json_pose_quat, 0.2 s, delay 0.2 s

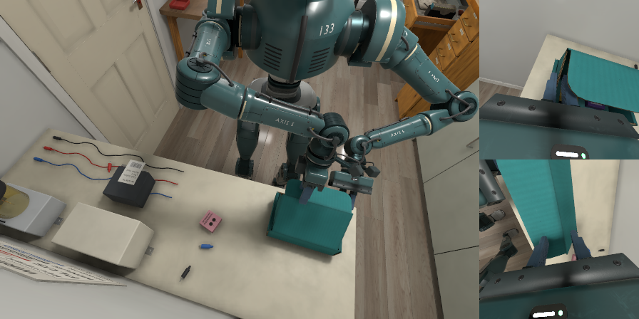R 455 58 188, 31 -6 -95, 94 -15 32, 44. L 477 193 114, 88 -13 -46, -13 -99 3, 11. Base. Camera 713 -93 764, -51 -6 -86, -11 99 0
{"right": {"position": [0.455, 0.058, 0.188], "rotation": [0.125, 0.750, 0.641, 0.101], "gripper": 0.044}, "left": {"position": [0.477, 0.193, 0.114], "rotation": [0.045, 0.852, -0.048, 0.519], "gripper": 0.011}, "base": [0.000, 0.000, 0.000]}

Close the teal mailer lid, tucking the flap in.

{"right": {"position": [0.451, 0.059, 0.195], "rotation": [0.111, 0.754, 0.641, 0.093]}, "left": {"position": [0.477, 0.194, 0.114], "rotation": [0.044, 0.853, -0.049, 0.518], "gripper": 0.014}}
